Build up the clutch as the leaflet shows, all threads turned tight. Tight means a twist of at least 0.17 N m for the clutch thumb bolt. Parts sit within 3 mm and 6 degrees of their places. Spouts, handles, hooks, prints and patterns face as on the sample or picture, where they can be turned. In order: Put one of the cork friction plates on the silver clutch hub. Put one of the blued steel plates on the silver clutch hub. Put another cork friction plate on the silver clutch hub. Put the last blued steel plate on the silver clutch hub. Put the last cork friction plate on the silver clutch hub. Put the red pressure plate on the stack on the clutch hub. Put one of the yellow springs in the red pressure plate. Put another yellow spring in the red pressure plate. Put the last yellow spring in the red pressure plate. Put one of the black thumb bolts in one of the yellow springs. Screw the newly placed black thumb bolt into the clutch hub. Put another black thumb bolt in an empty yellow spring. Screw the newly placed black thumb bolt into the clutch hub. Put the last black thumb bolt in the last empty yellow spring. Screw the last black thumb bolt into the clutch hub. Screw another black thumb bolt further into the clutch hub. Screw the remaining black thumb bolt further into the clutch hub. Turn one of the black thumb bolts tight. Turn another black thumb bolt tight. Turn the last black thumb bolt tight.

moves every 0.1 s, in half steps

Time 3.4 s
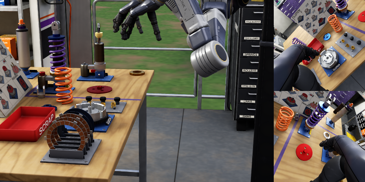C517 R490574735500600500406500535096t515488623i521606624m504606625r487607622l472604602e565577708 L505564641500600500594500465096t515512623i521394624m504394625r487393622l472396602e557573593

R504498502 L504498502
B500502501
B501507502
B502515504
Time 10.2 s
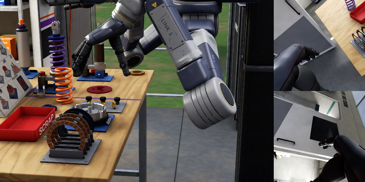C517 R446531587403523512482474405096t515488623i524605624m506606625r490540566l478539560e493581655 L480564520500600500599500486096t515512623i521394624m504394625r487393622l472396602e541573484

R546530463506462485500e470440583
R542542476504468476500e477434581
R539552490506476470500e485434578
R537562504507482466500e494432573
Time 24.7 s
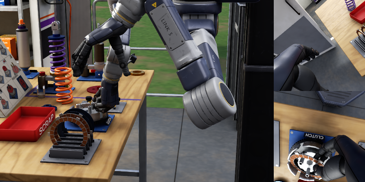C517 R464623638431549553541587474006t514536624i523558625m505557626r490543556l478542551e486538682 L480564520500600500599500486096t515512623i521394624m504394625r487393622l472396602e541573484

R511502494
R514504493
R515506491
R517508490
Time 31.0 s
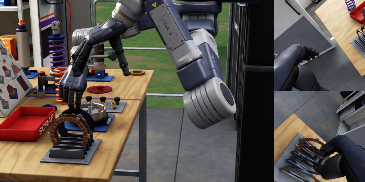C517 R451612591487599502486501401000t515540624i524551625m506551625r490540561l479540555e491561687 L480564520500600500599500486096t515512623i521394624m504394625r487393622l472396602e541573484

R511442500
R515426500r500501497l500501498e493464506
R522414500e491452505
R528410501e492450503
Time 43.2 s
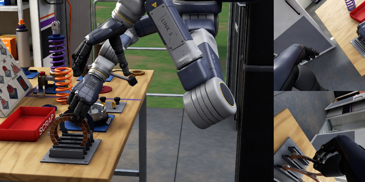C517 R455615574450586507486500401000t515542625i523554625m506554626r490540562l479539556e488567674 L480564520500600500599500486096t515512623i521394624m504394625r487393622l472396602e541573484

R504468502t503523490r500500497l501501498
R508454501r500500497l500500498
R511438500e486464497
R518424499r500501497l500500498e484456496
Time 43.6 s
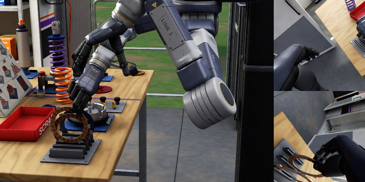C517 R456605574450586507486500401000t515542625i523554626m506554626r490540559l479540553e487562675 L480564520500600500599500486096t515512623i521394624m504394625r487393622l472396602e541573484

R524414499e486454492
R527416502503500499500e487452495
R527426513507498499500i498489495r499501499l500501499e489450500
R526442526513494499500
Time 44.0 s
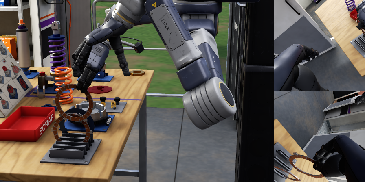C517 R461588575451587508487502401000t515542625i523554625m506554626r490541557l479540552e484552674 L480564520500600500599500486096t515512623i521394624m504394625r487393622l472396602e541574484

R524462542522490500500
R521480554528488501500r500502499l500501499
R517492563530486500500
R518498566530484500500
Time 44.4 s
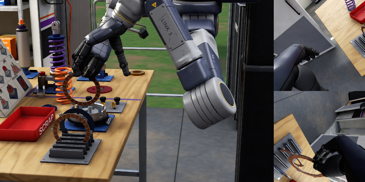C517 R465582586449584520496521402000t515542625i523554625m506554626r490543556l478542551e484543678 L480564520500600500599500486096t515512623i521394624m504394625r487393622l472396602e541573484

R518500568532486500500e509464525
R516504565532486500500
R511512563533484498500
R507520561533484498500
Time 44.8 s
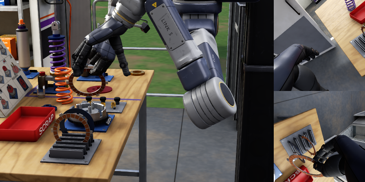C517 R468584601446577533508544411000t515542625i523554625m506554626r490543556l478542551e486537683 L480564520500600500599500486096t515512623i521394624m504394625r487393622l472396602e541574485

R503526562532486500500
R501532561532486500500
R501534561532486500500e506486511
R501534561532484500500
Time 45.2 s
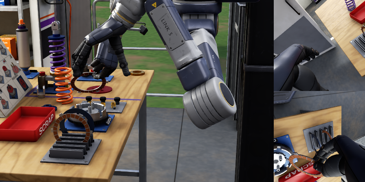C517 R468590615441567545517565426000t515542625i523554625m506554626r490543556l478542551e487535686 L480564520500600500599500486096t515512623i521394624m504394625r487393622l472396602e541574484

R499536560530484500500
R498536558530486500500
R499538556532486500500
R500540552532484500500
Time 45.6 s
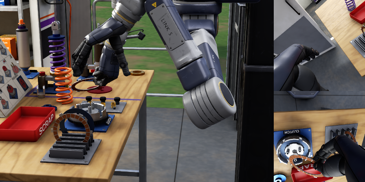C517 R467598628435555553525581446000t515542625i523554625m506554626r490543556l478542551e488534688 L480564520500600500599500486096t515512623i521394624m504394625r487393622l472396602e541573484

R499542545532484500500e494498489
R498546536530486500500e489502478
R498548527526488500500e488512476
R497546518520490499500e489516478
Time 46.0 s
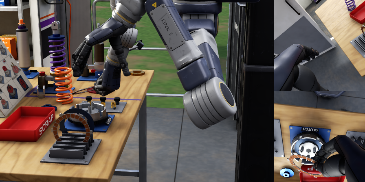C517 R465608636429542556529590469000t515542625i523554625m506554626r490543556l478542551e486535684 L480564520500600500599500486096t515512623i521394624m504394625r487393622l472396602e541574484

R497538512513494499500
R501530507506498500500
R503518503
R504510502500500500500
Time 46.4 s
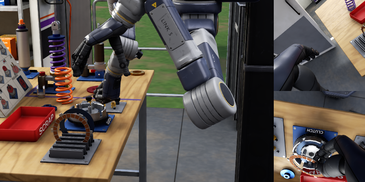C517 R465615638428539557530592476000t515542625i523554625m506554626r490543556l478542551e485539681 L480564520500600500599500486096t515512623i521394624m504394625r487393622l472396602e541574485

hold
hold
hold
R501500503498498499500t502522490i499490496
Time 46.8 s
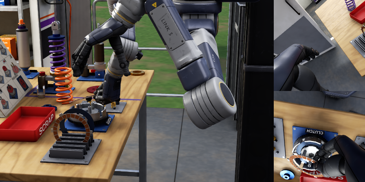C517 R465615638428539557531592476000t515542625i523554625m506554626r490543556l478542551e485539681 L480564520500600500599500486096t515512623i521394624m504394625r487393622l472396602e541574485

R502502501499498497500
R500506500502498496500
R500510500502496496500
R502514501500496496500
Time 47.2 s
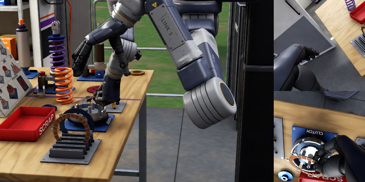C517 R464617637427541556533591477000t515541624i525554625m506554626r490543556l478542551e485540681 L480564520500600500599500486096t515512623i521394624m504394625r487393622l472396602e541574485

R502516501
R502518501
R502516501
R504514502
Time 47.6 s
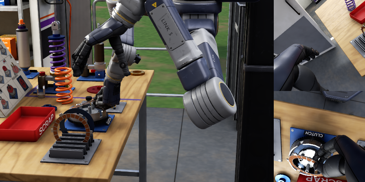C517 R464621637427542555535591477000t515541624i525554625m506554626r490543556l478542551e485542681 L480564520500600500599500486096t515512623i521394624m504394625r487393622l472396602e541574485

R504512502
R502508501
R501504503t501517493i498493497m499491495
Rt500506498i499498499m500497498
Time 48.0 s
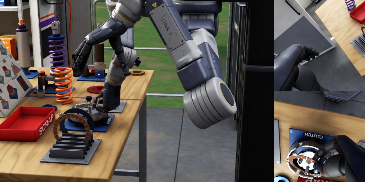C517 R465623637428542555535591477000t515541624i524554625m506554626r490543556l478542551e485543680 L480564520500600500599500486096t515512623i521394624m504394625r487393622l472396602e541574485

Rt500499500i500501500m500501500
Rt500498500i500502500m500502500
Rt500497500i500503500m500503500
Rt500496500i500504500m500504500
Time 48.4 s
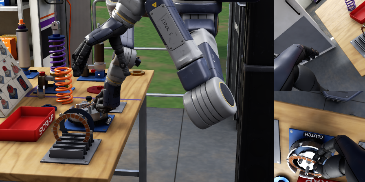C517 R465623637428542555535591477002t514539625i524556625m506556626r490543556l478542551e485543681 L480564520500600500599500486096t515512623i521394624m504394625r487393622l472396602e541574485

R502498501t500496500i500504500r500498504l500498504
Ri500501500r500499503l500499503
Rr500498507l501498506
R502498501i499499500m500500499r500499504l500500503
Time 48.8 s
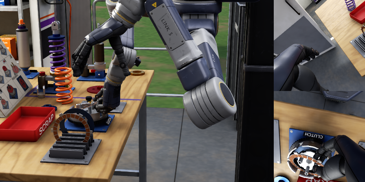C517 R464623637428542555535591477009t514535625i524559625m506560626r490542560l478540554e485543680 L480564520500600500599500486096t515512623i521394624m504394625r487393622l472396602e541574485

Rt501500500r500500504l500500503
R502496501r500500502l500500502
R504496502r500500502
R507498499r500500502
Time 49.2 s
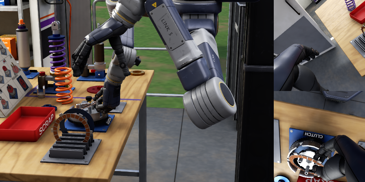C517 R465622637427542555535591477009t515535625i523559625m506559625r490541564l478540558e485543681 L480564520500600500599500486096t515512623i521394624m504394625r487393622l472396602e541574485

R508500497r500500502l501500501
R511502494r500499501
R514506493r500499501
R517508490l500499501
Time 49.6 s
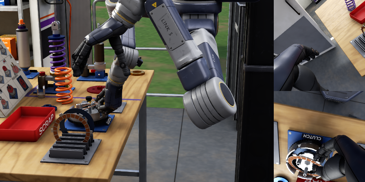C517 R466623636427542555535591477009t515535625i523559625m506559625r490540566l479540559e485544679 L480564520500600500599500486096t515512623i521394624m504394625r487393622l472396602e541574485

R518508488
R520506489
R520504489e495502481
R515502491
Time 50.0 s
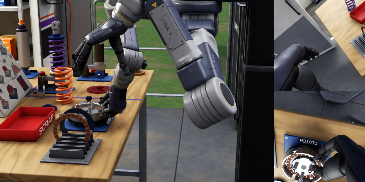C517 R470625633427542555535591477009t515535625i523559625m506559625r490540566l479539560e484546675 L480564520500600500599500486096t515512623i521394624m504394625r487393622l472396602e541574485

R510500496
R507500499
hold
hold
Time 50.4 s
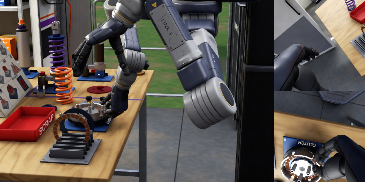C517 R472625632427542555535591477009t515535625i523559625m506559625r490540566l479539560e483546674 L480564520500600500599500486096t515512623i521394624m504394625r487393622l472396602e541573484

R502494501496502498500t500497500i500503500m500502500
R503486499493506497500
R506476496486510497500t500498500
R509468495481514494500
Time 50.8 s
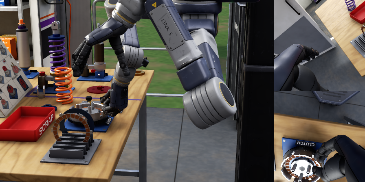C517 R472622631431546555535589470014t515532625i523561625m506561625r490540566l479539560e484545677 L480564520500600500599500486096t515512623i521394624m504394625r487393622l472396602e541573484

R508460490474520494500
R508454486473522493500
R504452480471522492500
R498454473471522492500
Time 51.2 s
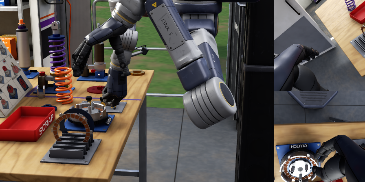C517 R474613628442561554534578447014t515532625i523561625m506561625r490540566l479539560e487543686 L480564520500600500599500486096t515512623i521394624m504394625r487393622l472396602e541574484

R493456469471524492500e508496516
R490456466471524492500
R483460467471522492500
R479466467471522492500
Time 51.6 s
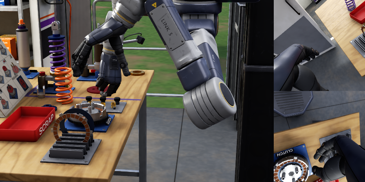C517 R471604620456576547527562426014t515532625i523561625m506561625r490540566l479539560e489544690 L480564520500600500599500486096t515512623i521394624m504394625r487393622l472396602e541574484

R472474467471522492500
R465482468471522492500
R461486469471522492500
R460490471471522492500
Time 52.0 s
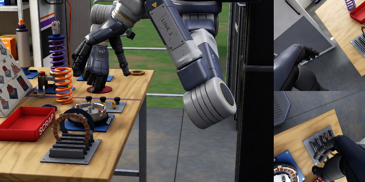C517 R464600612469588535516542411014t515532625i523561625m506561625r490540566l479539560e490549691 L480564520500600500599500486096t515512623i521394624m504394625r487393622l472396602e541574484

R465496470471522492500e506526502
R470502473471524492500e507530503
R476506473471524492500e509534504
R482512475473522493500
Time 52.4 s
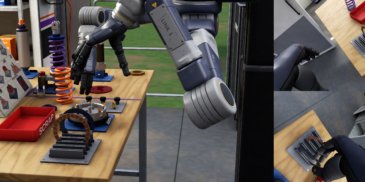C517 R457601604480596520501520402014t515532625i523561625m506561625r490540566l479539560e492555691 L480564520500600500599500486096t515512623i521394624m504394625r487393622l472396602e541574484

R485516479474520494500
R486518481474518494500
R491522485480514496500
R493526491487510499500
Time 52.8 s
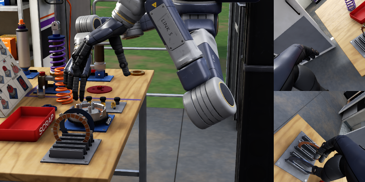C517 R454605599487599504488503401014t515532625i523561625m506561625r490540566l479539560e495564692 L480564520500600500599500486096t515512623i521394624m504394625r487393622l472396602e541574484

R495530496494504500500
R497532501
R499532502
R499526502
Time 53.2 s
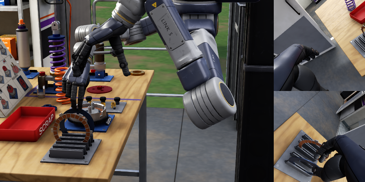C517 R453612599487599502486500401014t515532625i523561625m506561625r490540566l479539560e497569692 L480564520500600500599500486096t515512623i521394624m504394625r487393622l472396602e541574484

R499518502
R501510503e500498500
R502504501
hold
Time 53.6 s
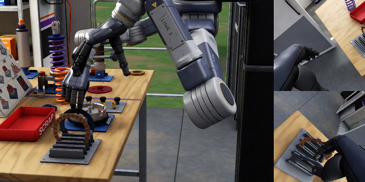C517 R452615599487599502487500401014t515532625i523561625m506561625r490540566l479539560e497569692 L480564520500600500599500486096t515512623i521394624m504394625r487393622l472396602e541573485

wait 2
R501500503
Rt500505500i500496500m500497500
R501500503t500506500m500496500
Rt500506500i500495500m500496500
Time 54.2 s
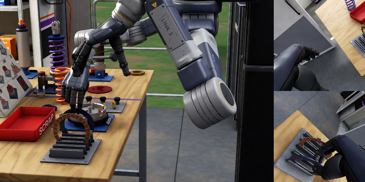C517 R452615599487599502487500401007t515537625i524558625m506559625r490540566l479539560e497570692 L480564520500600500599500486096t515512623i521394624m504394625r487393622l472396602e541574485

Rt500506500i500495500m500496500
Rt500505500i500495500m500496500
Rt500504500i500495500m500496500
Rt500501499i500500499m500495500
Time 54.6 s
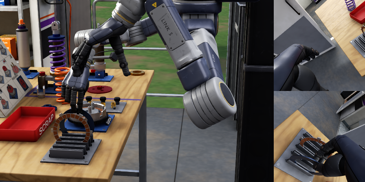C517 R452615599487599502487500401000t515540625i524554626m506555625r490540566l479539560e497570692 L480564520500600500599500486096t515512623i521394624m504394625r487393622l472396602e541574485

Rt500505498i499497499m500499499
Rt501515494i499494497m500496497r500500498l500500498
Rt502523491i498490497m499493496r500500497l501500497
Rt503524490i497489496m499490495
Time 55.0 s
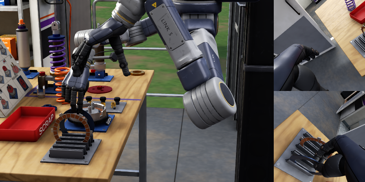C517 R452615599487599502487500401000t515542624i524554626m506554625r490540564l479539557e497570692 L480564520500600500599500486096t515512623i521394624m504394625r487393622l472396602e541574485

R504492502r500500497l501501497
R503484503i497488495r500500497
R501474503l500500498
R501464503r500500497l500500498
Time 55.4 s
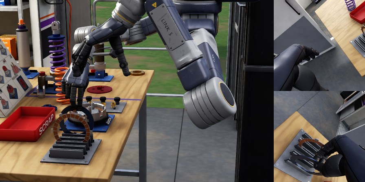C517 R452611599487599502487500401000t515542624i523554626m506554625r490540561l479540555e497569692 L480564520500600500599500486096t515512623i521394624m504394625r487393622l472396602e541574485

R504452510
R509446519r500501497l500501498
R512444529504498502500e500468522
R516450535507496503500e501464524
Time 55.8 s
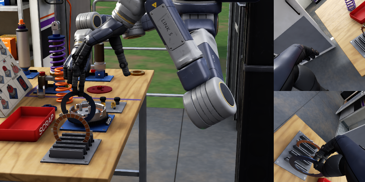C517 R454600604486599504488502401000t515542624i523554626m506554625r490541558l479540553e496563695 L480564520500600500599500486096t515512623i521394624m504394625r487393622l472396602e541574485

R520458536512492503500t503522491r499501498l500501498
R523466533517486505500
R522474531523482507500
R524480527527480507500r500502499
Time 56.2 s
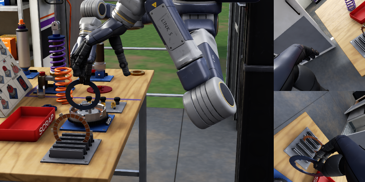C517 R458593611480597516498516401000t515542624i523554626m506554625r490541556l478541551e496555698 L480564520500600500599500486096t515512623i521394624m504394625r487393622l472396602e541574484

R524486525529480508500
R524488527529480510500
R521494528529480510500e492462494
R516504528529480508500e490464492
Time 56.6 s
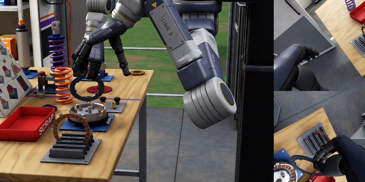C517 R462592617470590533511537408000t515542624i523554626m506554625r490543556l478541551e494547697 L480564520500600500599500486096t515512623i521394624m504394625r487393622l472396602e541573485

R512512529529480508500e491472490
R511518531527480509500e495480496
R509520530527480509500
R509522532529480510500
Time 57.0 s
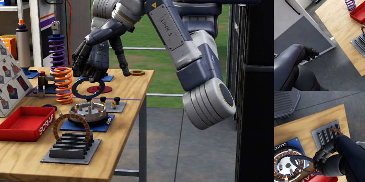C517 R463596624458579545521557421000t515542624i523554626m506554625r490543556l478541551e492542696 L480564520500600500599500486096t515512623i521394624m504394625r487393622l472396602e540574484

R509522532529480510500
R510524532527480507500
R509522532527480509500
R507524531529480510500
